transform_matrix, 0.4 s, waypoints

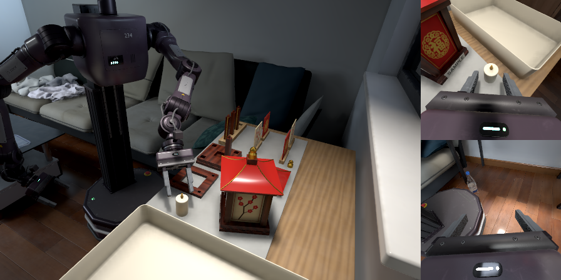R 102 -365 523, 58 58 -57, 71 -71 0, 110. L 713 -159 835, 70 -35 -62, -45 -89 0, 56. Base. Camera 1162 -515 1338, -60 63 -50, 70 71 5
right matrix: 0.405 0.709 0.577 0.102 0.407 -0.705 0.581 -0.365 0.819 -0.001 -0.574 0.523; gripper: 0.110
left matrix: 0.553 -0.453 0.699 0.713 -0.283 -0.891 -0.355 -0.159 0.784 -0.002 -0.621 0.835; gripper: 0.056
base: 0.000 0.000 0.000

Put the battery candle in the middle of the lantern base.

left matrix: 0.552 -0.453 0.700 0.738 -0.282 -0.892 -0.354 -0.172 0.785 -0.002 -0.620 0.814
